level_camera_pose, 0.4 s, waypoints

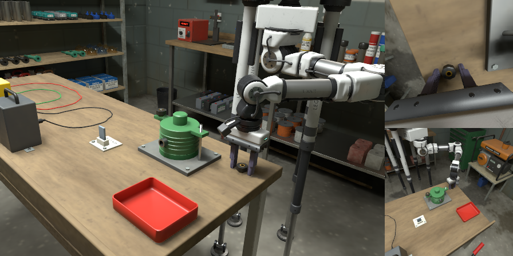R 159 441 758, 0 100 0, -77 0 64, 46. Base. Camera 455, 2 40 92, 100 -5 0
R540610439500600500423500564046 B500500500

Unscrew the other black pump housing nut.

R536595442500600500453500588046
